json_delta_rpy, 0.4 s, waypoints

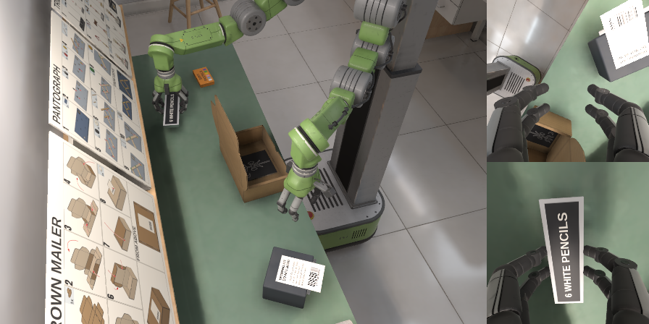R 648 -86 845, 0 0 -100, -97 22 0, 50, tips 19 -37 146, 18 30 145, -18 31 146, -18 -35 146. L 389 511 953, 0 0 -100, 85 53 0, 59, tips 18 37 146, 18 -37 146, -18 -37 147, -18 37 147. Base. Camera 697 1133 1919, -16 -63 -76, -97 26 -1

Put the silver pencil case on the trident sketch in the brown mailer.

{"right": {"position": {"x": -57.5, "y": 33.2, "z": 59.1}, "rotation": {"roll": 0.0, "pitch": 0.3, "yaw": 0.0}, "grip": 0.28, "thumb": {"thumb_x": 0.0, "thumb_y": 6.0, "thumb_z": -0.9}, "index": {"index_x": 0.0, "index_y": -13.3, "index_z": -3.3}, "middle": {"middle_x": 0.0, "middle_y": -13.3, "middle_z": -3.2}, "ring": {"ring_x": 0.0, "ring_y": 17.6, "ring_z": -3.4}}, "left": {"position": {"x": -0.5, "y": 0.5, "z": -0.1}, "rotation": {"roll": -0.1, "pitch": 0.3, "yaw": 0.2}, "thumb": {"thumb_x": 0.0, "thumb_y": -0.6, "thumb_z": 0.0}, "index": {"index_x": 0.0, "index_y": -0.3, "index_z": 0.0}, "middle": {"middle_x": 0.0, "middle_y": 0.0, "middle_z": 0.1}, "ring": {"ring_x": 0.0, "ring_y": -0.1, "ring_z": 0.0}}, "base": {"forward": 0.0, "left": -0.2, "turn_left": 0.0}}
